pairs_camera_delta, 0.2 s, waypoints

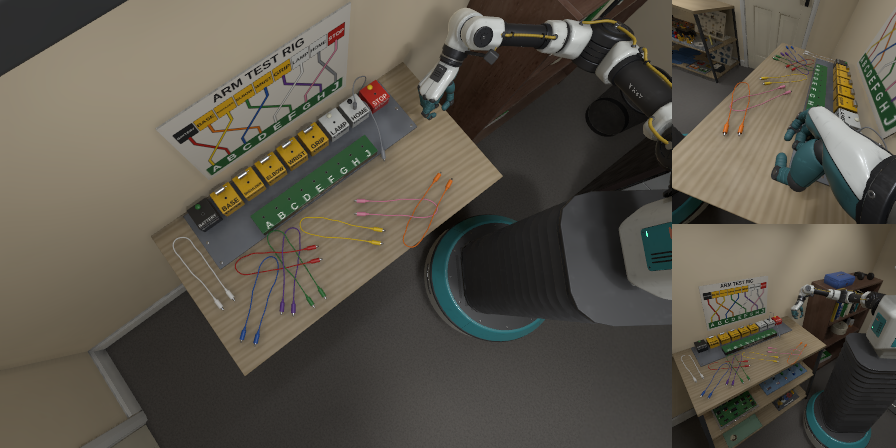R 286 -307 1044, 24 51 83, -80 58 -12, 11, tips 18 29 107, 17 65 107, 6 43 74, -10 41 65, -21 39 60. Base. Camera 1096, 1 -19 -98

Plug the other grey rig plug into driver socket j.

position x=+0 y=-1 z=+0 rotation rx=+0.0 ry=+0.1 rz=+0.1 grip=-1 thumb thumb_x=+0 thumb_y=+0 thumb_z=+0 index index_x=+0 index_y=+0 index_z=+0 middle middle_x=+0 middle_y=+0 middle_z=+0 ring ring_x=+0 ring_y=+0 ring_z=-1 little little_x=+0 little_y=+0 little_z=+0 | base forward=+0 left=+0 turn_left=+0.0
